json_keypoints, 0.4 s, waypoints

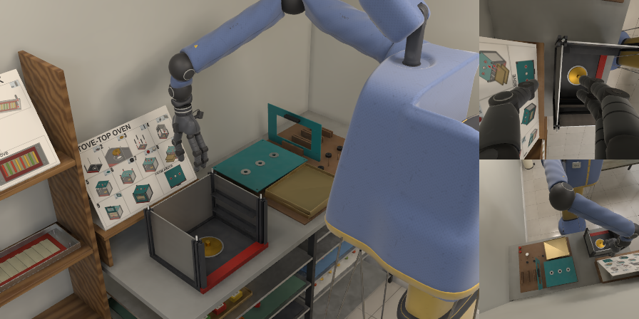R 796 92 308, -9 0 -100, -100 1 9, 76, tips 0 -51 184, 15 48 184, -15 47 184. Base. Camera -582 1253 1440, 59 -60 -54, -72 -69 -2
{"arm": {"points": [806.6, 91.2, 427.1, 843.6, 91.2, 303.3, 747.9, 91.8, 311.9], "thumb": [0.0, -51.3, 183.5], "index": [15.2, 47.5, 184.1], "middle": [-15.2, 47.1, 183.9]}, "base": [0.0, 0.0, 0.000]}

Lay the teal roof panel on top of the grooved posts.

{"arm": {"points": [806.7, 91.2, 427.0, 881.6, 91.0, 299.8, 710.0, 91.9, 315.3], "thumb": [0.0, -91.4, 176.5], "index": [15.2, 90.2, 178.3], "middle": [-15.2, 90.3, 178.1]}}
